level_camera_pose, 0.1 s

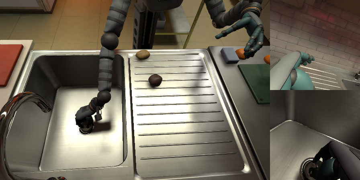R -220 809 278, -3 95 -31, -100 -5 -6, 4, tips 15 34 123, 16 62 124, 6 45 63, -10 43 56, -22 41 51. L 347 352 421, -75 45 -48, -39 29 88, 96, tips 15 12 123, 21 -106 124, 4 -106 125, -13 -107 122, -28 -104 102. Camera 1410, 4 85 53, 100 -5 0
R445702319497595469400495494004t500500500i500500500m500500500r500500500l500500500 L587588355425545452461529588096t500500500i500500500m500500500r500500500l500500500

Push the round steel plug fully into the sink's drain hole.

R445704321497595469400495495000t501512496i501488496m500500501
